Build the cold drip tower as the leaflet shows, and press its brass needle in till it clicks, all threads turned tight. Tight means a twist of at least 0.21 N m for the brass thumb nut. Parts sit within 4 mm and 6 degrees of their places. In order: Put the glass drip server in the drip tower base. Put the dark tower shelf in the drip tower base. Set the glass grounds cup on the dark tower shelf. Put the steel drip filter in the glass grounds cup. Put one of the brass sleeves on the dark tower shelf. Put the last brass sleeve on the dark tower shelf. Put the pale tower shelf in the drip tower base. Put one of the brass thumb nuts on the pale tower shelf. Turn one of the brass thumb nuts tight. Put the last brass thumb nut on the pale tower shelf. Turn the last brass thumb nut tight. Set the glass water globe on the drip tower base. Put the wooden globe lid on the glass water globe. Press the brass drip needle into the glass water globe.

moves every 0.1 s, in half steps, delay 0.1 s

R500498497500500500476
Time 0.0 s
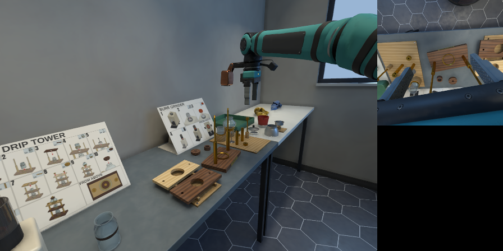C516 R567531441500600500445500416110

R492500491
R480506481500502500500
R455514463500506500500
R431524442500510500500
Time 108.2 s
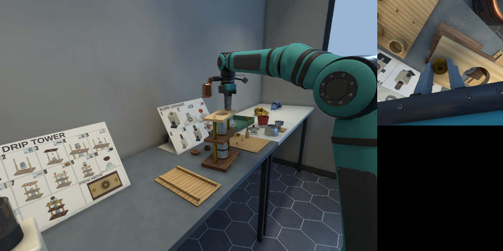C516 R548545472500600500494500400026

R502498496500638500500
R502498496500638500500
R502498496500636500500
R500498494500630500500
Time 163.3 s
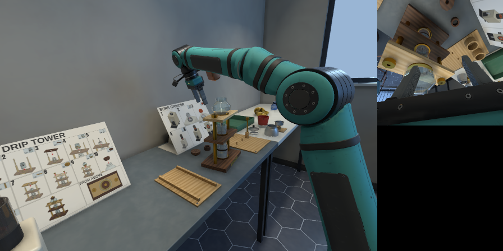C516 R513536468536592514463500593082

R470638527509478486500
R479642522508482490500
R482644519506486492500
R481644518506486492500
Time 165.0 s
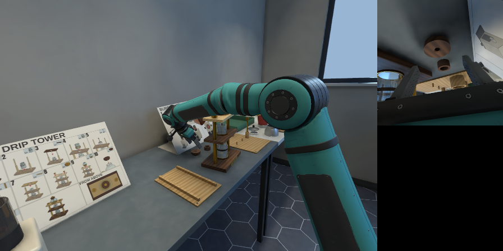C516 R504594477545584531443500582082

R501546499
R503548497
R502544496
R500534497
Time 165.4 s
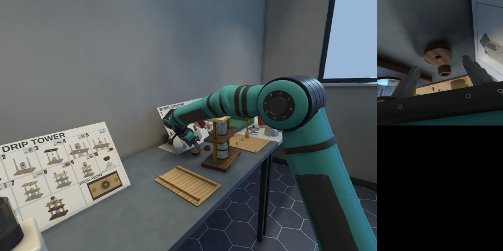C516 R504601478545584531443500582082

R500522497
hold
hold
R500498497500500500463
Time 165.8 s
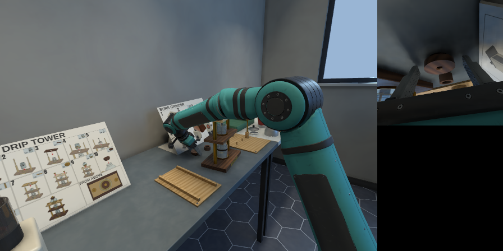C516 R504605477545584531443500582082

hold
hold
hold
hold
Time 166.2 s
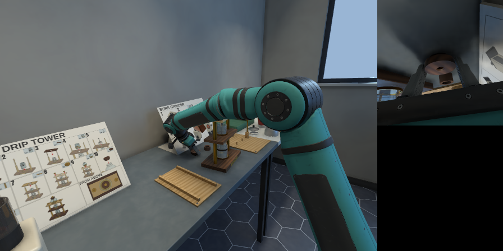C516 R504605477545584531443500582055

hold
R501472499
R503446497
R507406493
R515380487
R519362485
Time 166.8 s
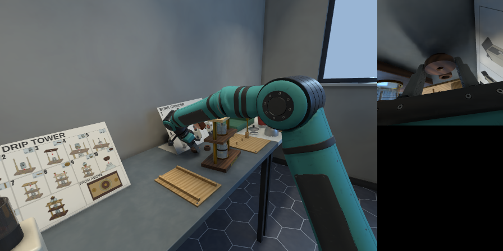C516 R504597477545584531443500582055

R524354481
R525348483
R525348483
R525348483
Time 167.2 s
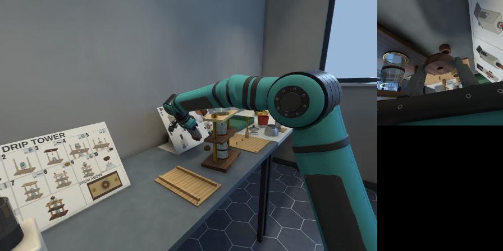C516 R507578475544584531443500582055

R526348481
R526350481
R526348481
R529350479
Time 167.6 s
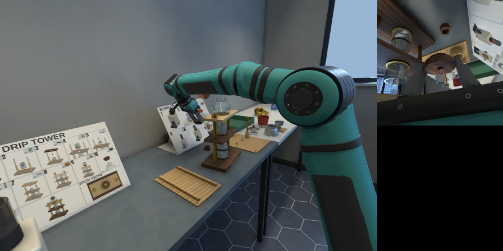C516 R511552473545584531443500582055

R535352473
R544356468
R553364463
R567388452
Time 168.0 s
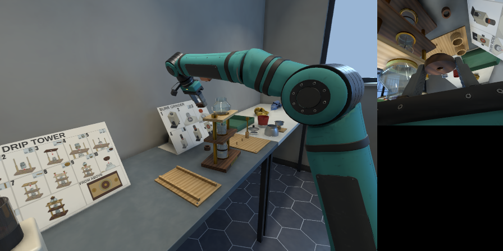C516 R517530469544584531443500582055

R585414442500502500500
R595444435
R595466435
R576488447
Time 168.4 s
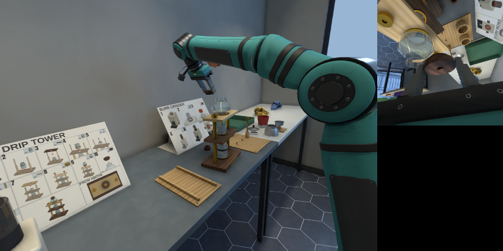C516 R529517461544584531443500582055

R553502460
R531506477
hold
hold
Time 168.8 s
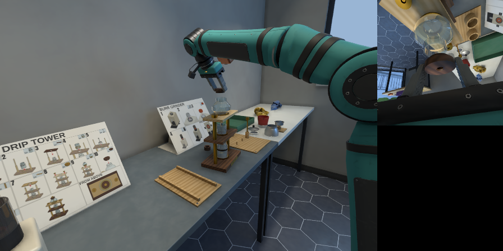C516 R537518455545584531443500582055

hold
hold
R502510496
R502522496
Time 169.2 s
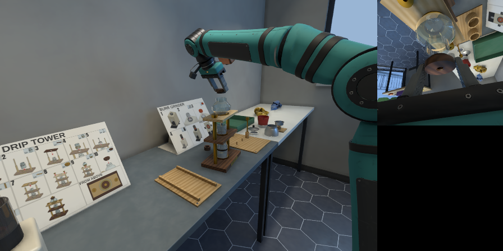C516 R538518455545584531444500583055

R502530496
R500530497
R500528497
R500526497
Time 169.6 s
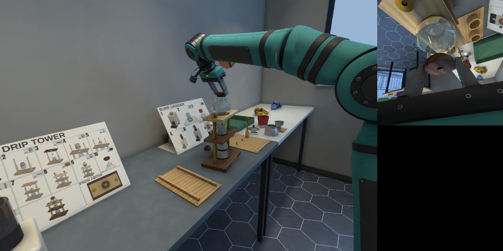C516 R538523455545584531443500583055

R500518494
hold
hold
R500500497
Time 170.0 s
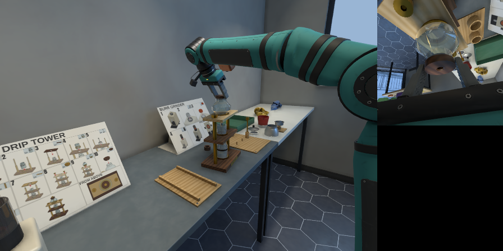C516 R538525455545584531444500583055

hold
hold
R500498497
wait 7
R500498497500500500519
hold
hold
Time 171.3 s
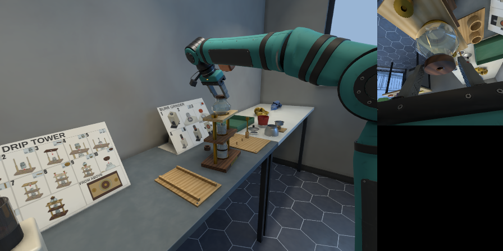C516 R537525455545584531444500583074

R502496496
R502490496
R502470496
R503450500
R508440509
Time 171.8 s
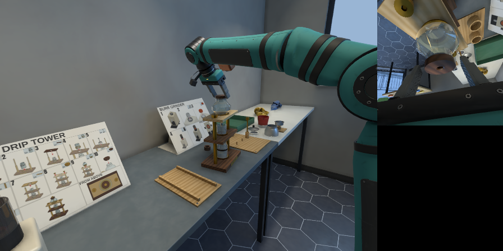C516 R537523455545584531444500583074

R520446522499496501500
R539470549497492506500
R559498574494488508500
R575528594494486511500
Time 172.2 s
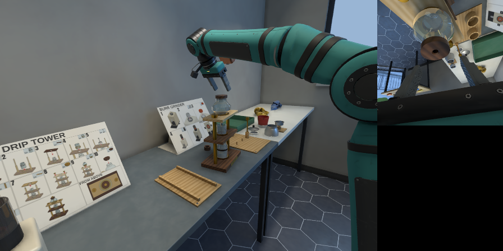C516 R541517459543585531442500581074

R582552601491484511500
R584568604491484511500
R584576604491484511472
R584578604491484511500
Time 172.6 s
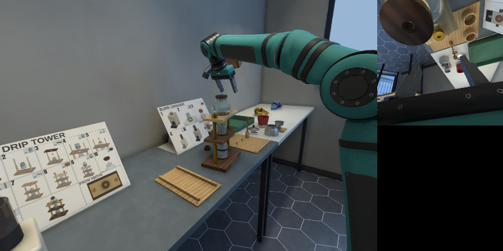C516 R553524475535589529435501576074

R584578604491484511500
R584578604492484510500
R586578603492484510500
R586578603492484510500
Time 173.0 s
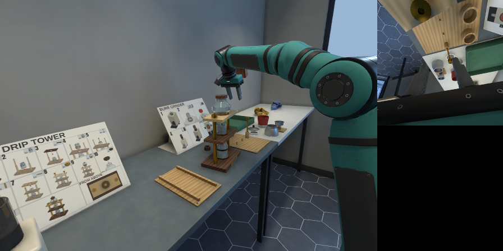C516 R565537491528592527429501570046

R586578603491484511500
R584578604491484511500
R583576603490484509500
R580574597491484508500
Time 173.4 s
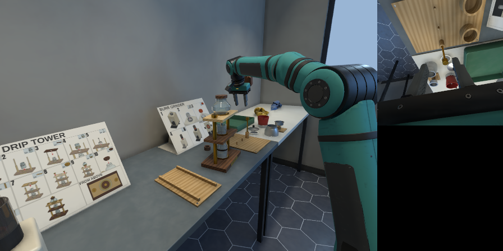C516 R578549508520595524423500564046

R574566590491484508500
R560554572494488505500
R546538553496492504500
R528522531
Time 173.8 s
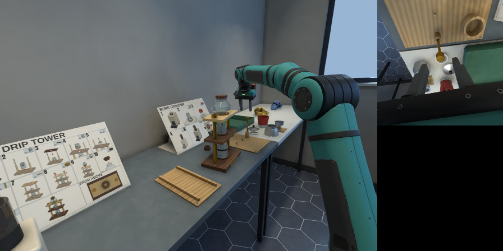C516 R589560521515597521418500558046

R515508513499498501500
hold
hold
hold
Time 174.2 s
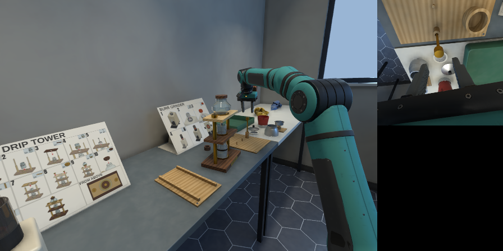C516 R592562524514597520418500557046

hold
R500516497
R500534497
R500548497
R500550497
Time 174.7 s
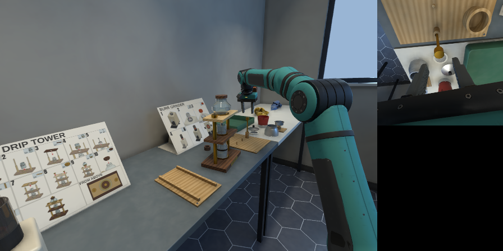C516 R592565524514597520418500557046

R500544497
R500536497
R500524497
hold
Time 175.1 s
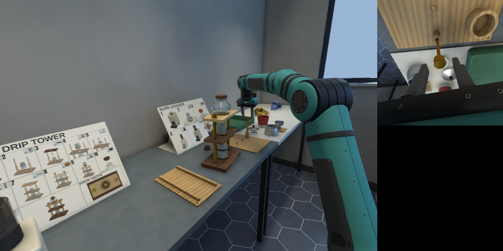C516 R592572524514597520418500557046

hold
R500498497500500500464
hold
hold
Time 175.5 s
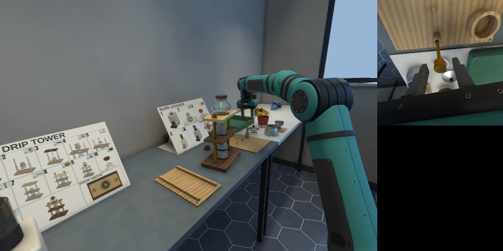C516 R592573524514597520418500557027

hold
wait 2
R501472499
R501446499
R501406499
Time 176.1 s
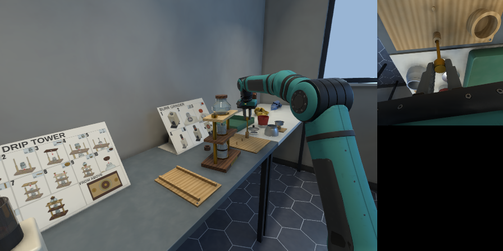C516 R592572524514597519418500557021

R500380494
R501364480
R502362460
R502374431501498499500
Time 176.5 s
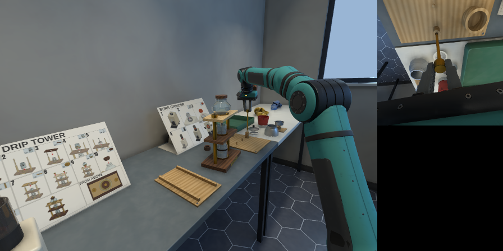C516 R592555524514597520418500557021

R502388404
R498400385
R497406378
R490408376500498500500
